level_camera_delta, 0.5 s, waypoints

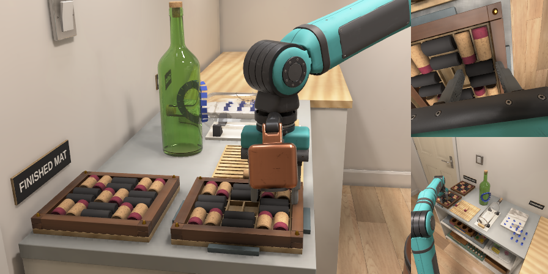R 109 363 757, 0 100 0, 98 0 -19, 58. Camera 405, -1 32 95, 100 3 0

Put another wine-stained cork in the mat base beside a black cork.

R498487509500500500499
